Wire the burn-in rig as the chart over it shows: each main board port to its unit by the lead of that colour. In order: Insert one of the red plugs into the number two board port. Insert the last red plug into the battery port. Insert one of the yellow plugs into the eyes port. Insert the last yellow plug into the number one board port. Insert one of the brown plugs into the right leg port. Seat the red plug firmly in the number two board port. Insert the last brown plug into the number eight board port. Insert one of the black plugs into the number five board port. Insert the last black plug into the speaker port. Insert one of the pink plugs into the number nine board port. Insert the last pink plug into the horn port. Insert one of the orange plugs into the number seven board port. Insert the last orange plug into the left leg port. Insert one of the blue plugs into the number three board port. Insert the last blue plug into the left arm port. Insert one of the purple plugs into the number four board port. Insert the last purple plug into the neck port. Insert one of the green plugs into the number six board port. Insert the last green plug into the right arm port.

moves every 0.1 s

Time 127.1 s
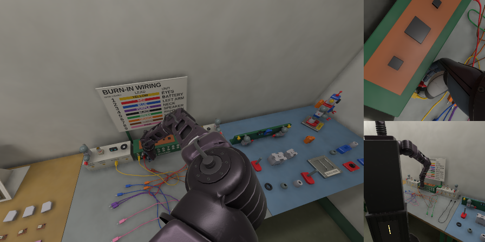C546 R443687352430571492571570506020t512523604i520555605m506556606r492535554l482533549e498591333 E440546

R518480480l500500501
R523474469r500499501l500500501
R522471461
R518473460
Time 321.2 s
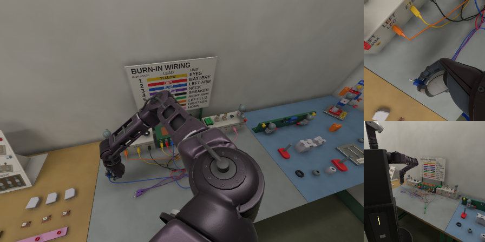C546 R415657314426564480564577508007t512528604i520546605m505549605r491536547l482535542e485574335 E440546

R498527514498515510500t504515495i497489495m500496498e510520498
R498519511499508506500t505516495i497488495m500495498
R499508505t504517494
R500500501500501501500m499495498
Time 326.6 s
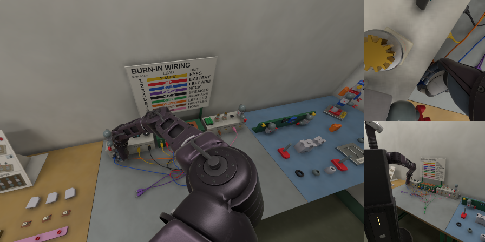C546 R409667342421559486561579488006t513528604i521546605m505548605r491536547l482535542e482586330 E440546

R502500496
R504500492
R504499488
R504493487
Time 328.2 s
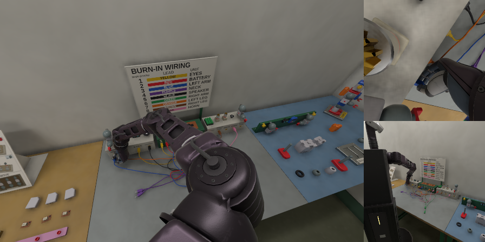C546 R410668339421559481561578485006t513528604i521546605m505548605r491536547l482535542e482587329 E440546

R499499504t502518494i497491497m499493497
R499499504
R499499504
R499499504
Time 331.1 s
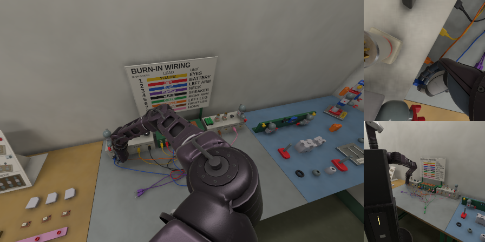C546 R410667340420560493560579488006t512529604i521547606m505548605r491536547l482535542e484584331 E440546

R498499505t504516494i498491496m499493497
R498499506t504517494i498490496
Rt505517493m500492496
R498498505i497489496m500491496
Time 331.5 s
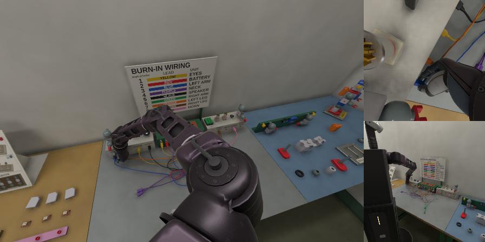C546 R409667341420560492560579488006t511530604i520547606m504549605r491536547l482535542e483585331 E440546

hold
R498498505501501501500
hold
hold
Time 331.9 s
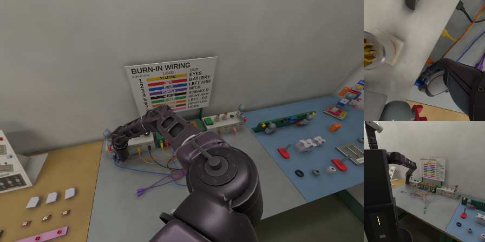C546 R409667341420560493560579488006t511530603i519548606m504550605r491536547l482535542e483585331 E440546

hold
R500499501t507515495i498488495
R501499497
R502499493
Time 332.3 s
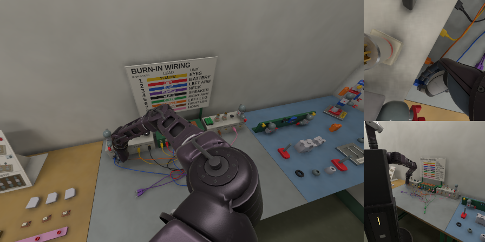C546 R410667340420559493560579488006t512529604i519547606m504549605r491536547l482535542e484585331 E440546

R503498489
R503493487t503513496i499491497m500497498e502490505
R502488489
R501489493t501514496
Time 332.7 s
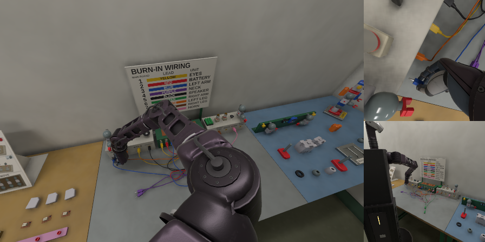C546 R411665336420559494559579488007t514528605i521547606m504548604r491536547l482535542e485582333 E440546

Rt501513496
hold
hold
R500503501503500500500t503514495i497491496m500495498
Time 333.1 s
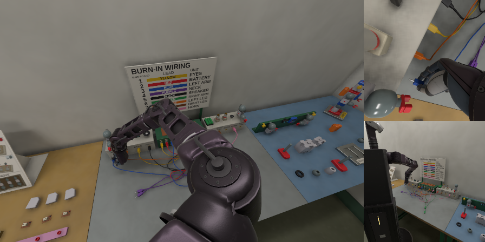C546 R411664336420559494560579488006t513529605i521547606m505548604r491536547l482535542e485581333 E440546

R499507504505500501500
R498507505506500501500
R499506504505500501500i498490496
R499503503t502514495
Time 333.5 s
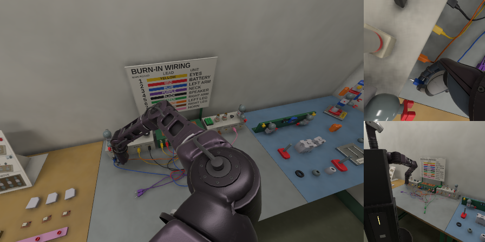C546 R410667338419559497559581493006t513529604i520548606m505548604r491536547l482535542e484582332 E440546

R499501504
R499499504
R499499504
R499499504
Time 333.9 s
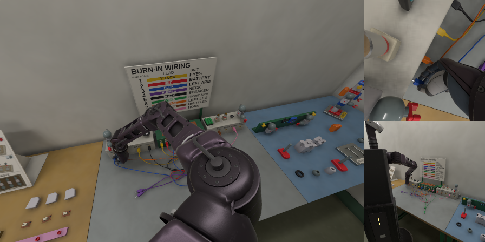C546 R410667340419559498559581494006t512529604i520547606m505548605r491536547l482535542e483582332 E440546

R499499504
R498498505t503516495i498489496m500494498
R498498506t504517493i497488495m500493497
Ri497488495
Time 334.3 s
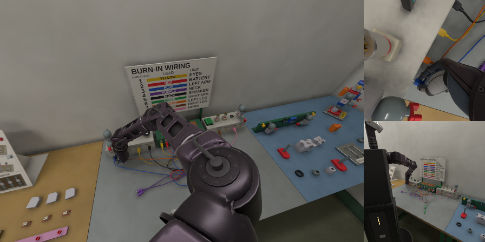C546 R410667341419559497559581494006t512530604i520548606m504549605r491536547l482535542e483583332 E440546

Rt504516494
R498499505i498487495
hold
hold
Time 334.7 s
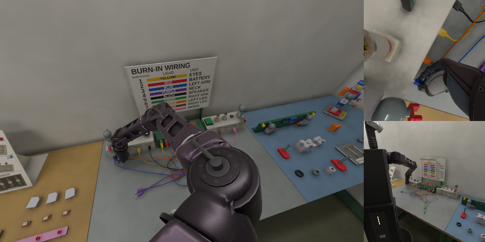C546 R410667341419559497559580494006t511530604i520548606m504549605r491536547l482535542e483583332 E440546

R499498501
R500499497
R502499493
R503498489
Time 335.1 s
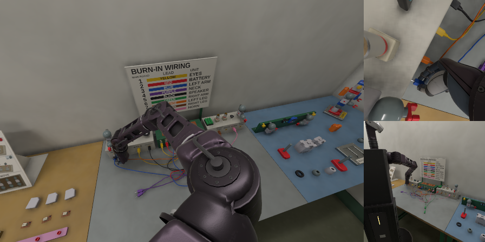C546 R410667339419559498559581494006t512529604i521547606m505548605r491536547l482535542e484582332 E440546

R503493487t504514495i497489496m500494498
R502488489
R501489493
Rt503515495
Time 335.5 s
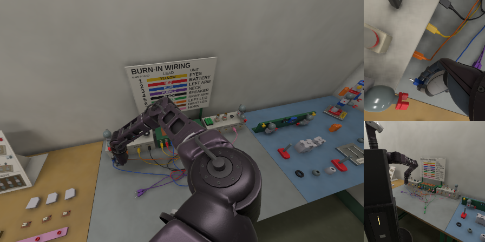C546 R411664336419559498559581494006t513529604i520547606m505548605r491536547l482535542e485580334 E440546

hold
Rt502512496i498490496m500496498
hold
R503499494500500499500
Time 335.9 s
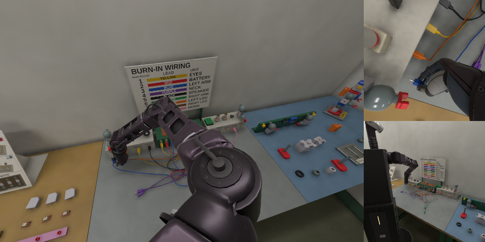C546 R411664336419559498559581494006t513528604i520547606m505548605r491536547l482535542e485579334 E440546

R509499485501501496500t503513496i498491496
R516499479501502491500
R523500477501503484500
R527501480501503480500t503514495
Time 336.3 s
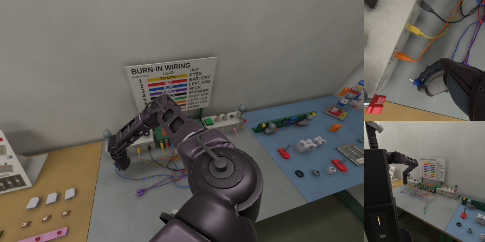C546 R418664329428570501570571493007t513528604i521547606m505548605r491536547l482535542e485577334 E440546

R528501483501503478500t503516494i497490496m500495497
R527502488502503477500t503518494i497489496m500494497
R526503490502503477500t503518493e484497493
R526505492502502477500i497488495e482500491
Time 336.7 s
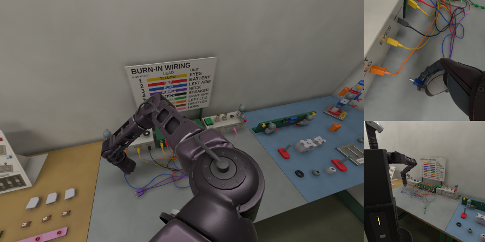C546 R429666324452588505587548491006t513529604i521547606m505548605r491536547l482535542e480575333 E440546

R525505493502502477500
R525506495502502477500
R525508495503502477500
R524512496503501477500e480511481
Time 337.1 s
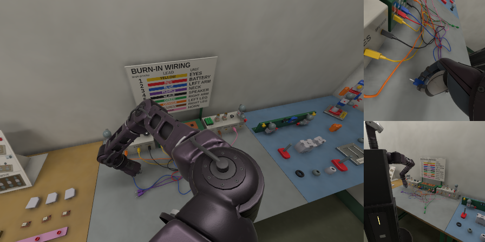C546 R440669323480598508597520490006t513529604i520547606m505548605r491536547l482535542e474577328 E440546

R523516497503501478500t503512496i498491496m500496498e477514477
R518517498502500483500e480515477
R511515498501500490500e487513482
R505510498501500495500
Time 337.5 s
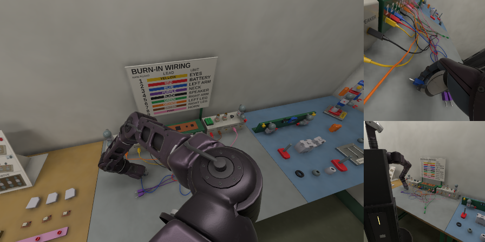C546 R447676322500600510599501490006t513529604i521547605m505548605r491536547l482535542e467583321 E440546

hold
hold
hold
Rt501507498i499495498m500498499
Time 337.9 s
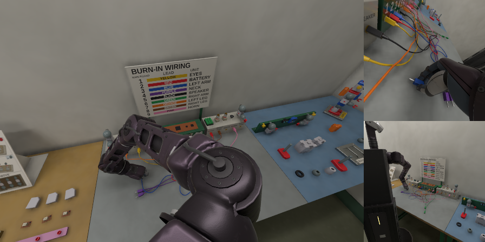C546 R447676322502599511599499490007t513528604i521547605m505548604r491536547l482535542e465584319 E440546

Rt499500500i500499500m500499500
Rt500498500i500502500m500502500
Rt500496500i500504500m500504500
Rt500492499i500512499m500510500r500500501l500500501
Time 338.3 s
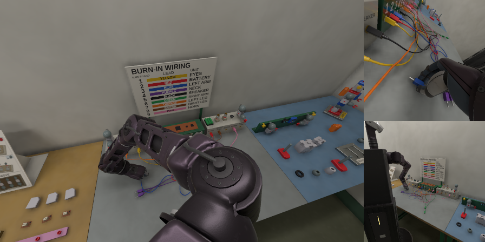C546 R447676322502599511599500490013t513525605i521550605m505551605r491536547l482535542e465584319 E440546

Rt500493500i499510500r500497503l500498504
Rt500496500r500498505l500499503
Rr500499503l501499505
R501497499r500500502l501499503
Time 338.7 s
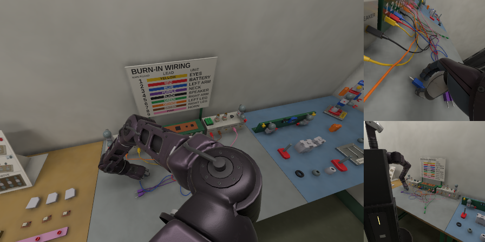C546 R447676322502599511599500490027t513519604i520559605m505558605r492534551l482534547e466584319 E440546

R500493499t500501500r500500502l501499503
R500486499
R499478497r500500502
R497473494r500500502l500500501
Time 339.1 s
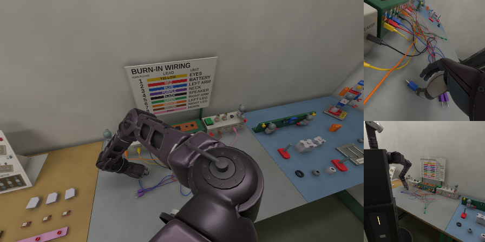C546 R446670322501599511599500490026t513520604i520559605m505559605r492533554l482533549e466580321 E440546

R495471491e495473506
R494474490e492475502
R494479489r500500501e493480500
R496486491
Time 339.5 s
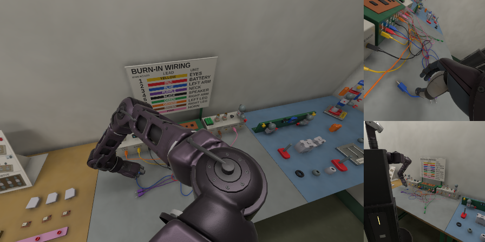C546 R444661319501599511599500490026t513520604i520559605m505559605r492533555l482533550e464571323 E440546

hold
hold
hold
hold
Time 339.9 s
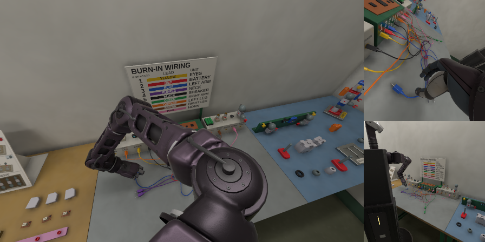C546 R444660318502599511599500490026t513520604i520559605m505559605r492533555l482533550e464570323 E440546

R500499498
hold
hold
hold
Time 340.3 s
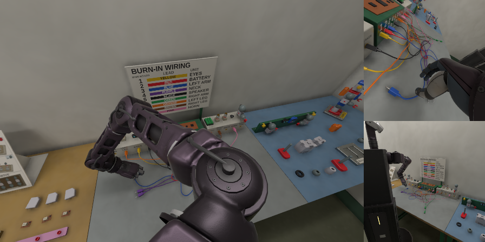C546 R444660318502599511599500490026t513520604i520559605m505559605r492533555l482533550e463570323 E440546

hold
hold
hold
hold
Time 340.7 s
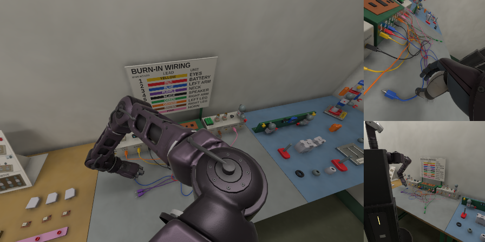C546 R444660318502599511599500490026t513520604i520559605m505559605r492533555l482533550e463570323 E440546

hold
hold
hold
hold
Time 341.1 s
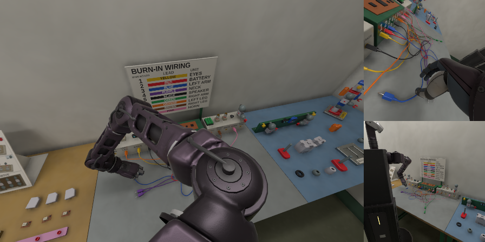C546 R444660318502599511599500490026t513520604i520559605m505559605r492533555l482533550e463570323 E440546

hold
hold
hold
hold
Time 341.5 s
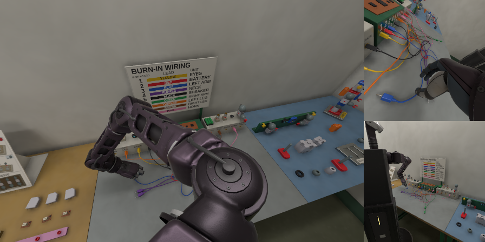C546 R444660318502599511599500490026t513520604i520559605m505559605r492533555l482533550e463570323 E440546

R500483499
R500470499e501471506
R500473499e500471504
R501488498
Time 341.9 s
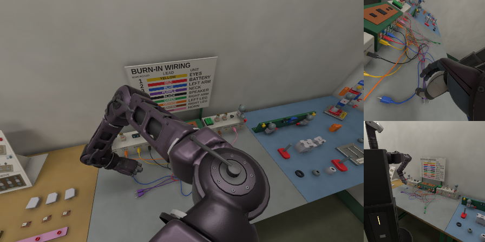C546 R444652318501599511599500490026t513520604i520559605m505559605r492533555l482533550e463562325 E440546

hold
hold
hold
B501503505
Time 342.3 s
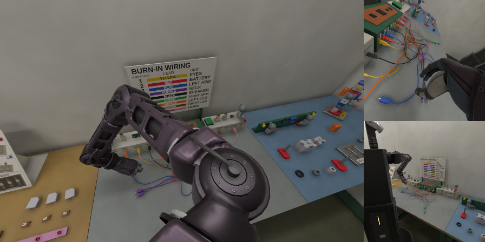C546 R444652318501599511599500490026t513520604i520559605m505559605r492533555l482533550e463562324 E440546

B505513518
B509527536
B513539552
B515545561
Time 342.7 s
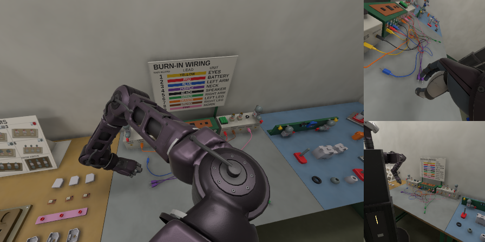C546 R443652317501599511599500490026t513520604i520559605m505559605r492533555l482533550e467562326 E440546

B515546562
B513541555
B510530541
R504499501 B505516523
